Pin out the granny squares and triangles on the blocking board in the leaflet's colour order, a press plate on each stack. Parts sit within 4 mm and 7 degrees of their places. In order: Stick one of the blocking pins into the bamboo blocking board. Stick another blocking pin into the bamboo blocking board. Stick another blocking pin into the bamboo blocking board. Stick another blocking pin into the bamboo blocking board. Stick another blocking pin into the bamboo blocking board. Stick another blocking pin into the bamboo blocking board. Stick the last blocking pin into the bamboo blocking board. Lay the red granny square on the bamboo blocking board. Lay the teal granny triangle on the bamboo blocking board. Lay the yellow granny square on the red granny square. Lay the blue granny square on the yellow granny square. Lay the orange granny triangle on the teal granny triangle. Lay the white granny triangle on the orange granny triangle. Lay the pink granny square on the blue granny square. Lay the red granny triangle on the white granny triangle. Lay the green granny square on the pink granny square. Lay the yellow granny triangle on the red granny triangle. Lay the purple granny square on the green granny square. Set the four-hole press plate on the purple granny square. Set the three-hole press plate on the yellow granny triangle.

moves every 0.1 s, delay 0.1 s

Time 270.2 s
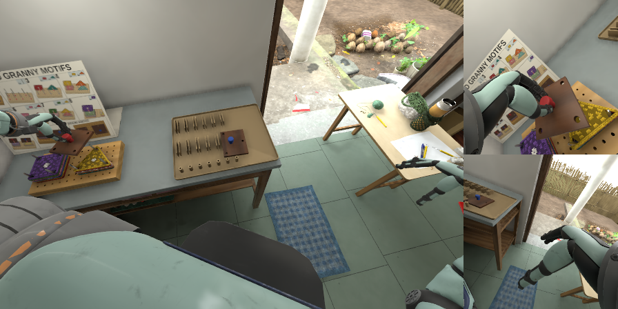C558 R611611293457591500501500600081t513490603i518589604m503590605e592614225 L354612337508600500518499402016t513478605i518449606m503449605e369569242 E520554

L445500478500488500500
L447502479500487500500
L455505482499487500500
L465508485499488500500
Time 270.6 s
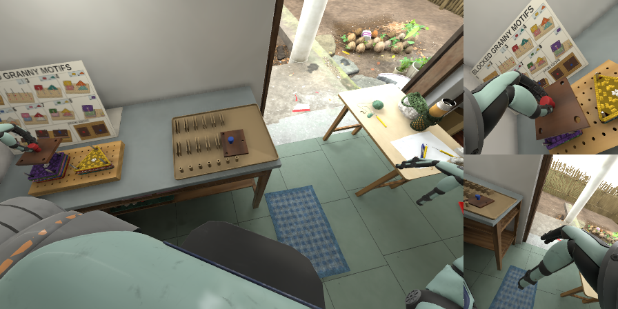C558 R611611293458591500501500600081t513490603i518589604m503590605e592614226 L334613329509600501533498406016t513478605i518449606m503449605e369569241 E520554

L479511491500491501500
L491511496500494501500i499513495m500502499
L497507497
hold
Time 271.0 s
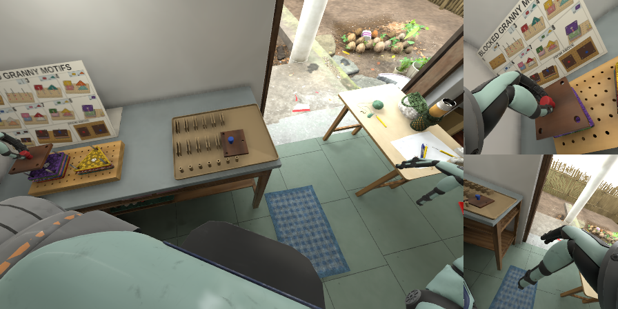C558 R611611293458591500501500600081t513490603i518589604m503590605e593614225 L326619326509600501544497410016t513478605i517449606m503449605e370571243 E520554

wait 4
L501498499
L502498499
hold
L502497499
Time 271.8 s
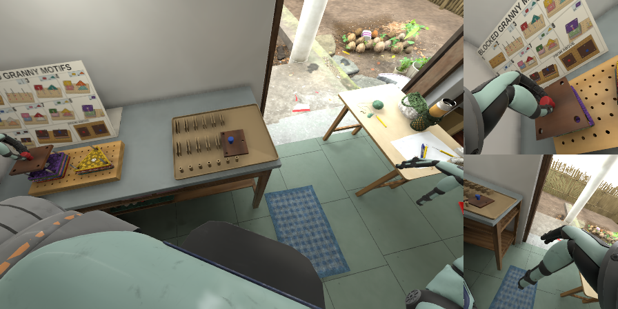C558 R611611293458591500501500600081t513490603i518589604m503590605e592614226 L326619326508600501544497410016t513478605i517449606m503449605e370572242 E520554

hold
hold
L500501500502499498500
L500504500504498497500
